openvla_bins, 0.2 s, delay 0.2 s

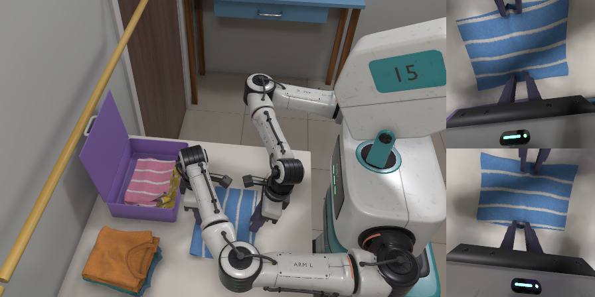R 91 217 1203, -27 62 74, 15 -73 67, 23. L -64 200 1222, 4 67 74, -15 73 -66, 24. Base. Camera 1054, 0 -67 -74

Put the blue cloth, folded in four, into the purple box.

128 128 128 128 128 128 28 128 128 128 128 128 128 30 128 128 128
